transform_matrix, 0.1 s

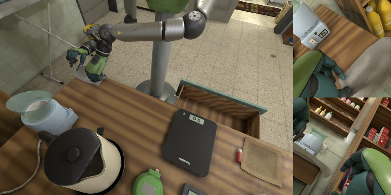R 526 -366 860, 91 12 -40, 40 2 92, 28, tips 15 17 124, 15 77 125, 7 44 74, -10 40 66, -22 39 60. L 568 -193 882, -2 -4 -100, -95 30 0, 6, tips 15 -32 124, 16 -62 125, 6 -43 74, -10 -40 66, -21 -39 60. Camera 911 172 1388, -53 -16 -83, -33 94 2
right matrix: -0.123 0.397 0.910 0.526 0.992 0.024 0.123 -0.366 0.027 0.918 -0.397 0.860; gripper: 0.028; thumb: 0.015 0.017 0.124; index: 0.015 0.077 0.125; middle: 0.007 0.044 0.074; ring: -0.010 0.040 0.066; little: -0.022 0.039 0.060
left matrix: -0.298 -0.954 -0.017 0.568 -0.953 0.299 -0.044 -0.193 0.047 0.003 -0.999 0.882; gripper: 0.006; thumb: 0.015 -0.032 0.124; index: 0.016 -0.062 0.125; middle: 0.006 -0.043 0.074; ring: -0.010 -0.040 0.066; little: -0.021 -0.039 0.060

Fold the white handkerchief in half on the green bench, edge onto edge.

right matrix: -0.123 0.399 0.909 0.526 0.992 0.024 0.124 -0.365 0.028 0.917 -0.399 0.860; thumb: 0.015 0.018 0.124; little: -0.021 0.039 0.060
left matrix: -0.299 -0.954 -0.017 0.568 -0.953 0.299 -0.044 -0.193 0.047 0.003 -0.999 0.880
